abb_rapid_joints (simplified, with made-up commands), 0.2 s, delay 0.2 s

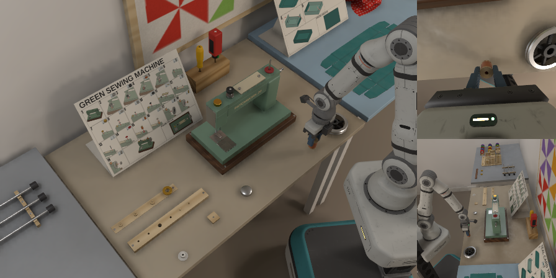R joints 54 16 144 1 20 0, 244 -249 844, 0 1 -100, -81 -58 0, 28. Torso joints 458. Base. Camera 722 653 2079, -6 -61 -79, -100 10 0
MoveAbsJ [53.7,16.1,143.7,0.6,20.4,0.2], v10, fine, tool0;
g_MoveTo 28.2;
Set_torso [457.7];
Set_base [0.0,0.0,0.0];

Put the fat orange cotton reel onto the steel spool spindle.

MoveAbsJ [53.3,8.9,131.8,0.3,39.7,0.8], v300, fine, tool0;
g_MoveTo 0.0;
Set_base [-0.2,0.0,0.0];
